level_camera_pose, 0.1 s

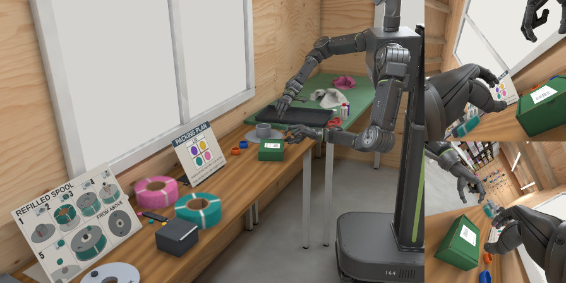R 287 712 1962, -43 83 -35, -24 -48 -84, 40, tips 12 13 104, 20 66 105, 5 66 105, -8 34 56, -18 33 50. L 302 754 1799, -82 54 16, 55 84 -3, 40, tips 13 -13 104, 20 -65 106, 6 -66 105, -9 -34 55, -18 -33 50. Base. Camera 871, -3 38 92, 100 7 0
R572678741457583465476452416040t500500500i500500500m500500500r500500500l500500500 L576689700418554516555584497040t500500500i500500500m500500500r500500500l500500500 B500500500

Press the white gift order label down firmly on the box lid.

done
